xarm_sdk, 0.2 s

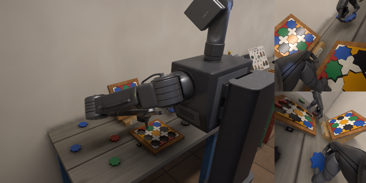R 432 -249 43, 0 0 -100, 51 86 0, 27, tips 13 12 91, 13 67 92, 6 37 55, -8 34 50, -18 34 45. L 402 20 49, 1 -4 -100, -93 37 -3, 32, tips 13 -8 92, 13 -70 92, 6 -36 58, -8 -34 50, -18 -34 45. Base. Camera -315 619 695, 73 -55 -41, -60 -80 0
right.set_servo_cartesian([432.0, -249.0, 43.0, -179.9, -0.3, 149.5])
right.set_gripper_position(283)
right.move_thumb(13.3, 12.4, 91.0)
right.move_index(13.0, 67.1, 91.5)
right.move_middle(5.6, 36.5, 55.1)
right.move_ring(-8.4, 33.9, 50.2)
right.move_little(-17.7, 34.3, 44.8)
left.set_servo_cartesian([402.4, 19.9, 48.7, -178.4, -2.0, -111.8])
left.set_gripper_position(342)
left.move_thumb(12.6, -8.1, 91.7)
left.move_index(13.0, -69.8, 91.9)
left.move_middle(5.7, -36.4, 57.7)
left.move_ring(-7.9, -34.0, 50.4)
left.move_little(-18.5, -34.3, 45.3)
base.move(0.0, 0.0, 0.0)

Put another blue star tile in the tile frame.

right.set_servo_cartesian([393.5, -206.8, 54.2, -180.0, -0.3, 161.3])
right.set_gripper_position(122)
right.move_thumb(13.4, 20.0, 89.4)
right.move_index(14.1, 59.8, 89.5)
right.move_middle(5.6, 37.0, 53.6)
right.move_ring(-8.4, 34.4, 48.4)
right.move_little(-18.1, 34.6, 43.6)
left.set_servo_cartesian([436.9, 69.4, 49.9, -178.8, -1.5, -109.1])
left.set_gripper_position(337)
left.move_thumb(12.5, -8.6, 91.6)
left.move_index(13.0, -70.0, 91.9)
left.move_middle(5.7, -36.7, 60.9)
left.move_ring(-8.0, -33.8, 52.3)
left.move_little(-17.5, -32.7, 48.2)
base.move(-0.1, -0.1, 0.0)
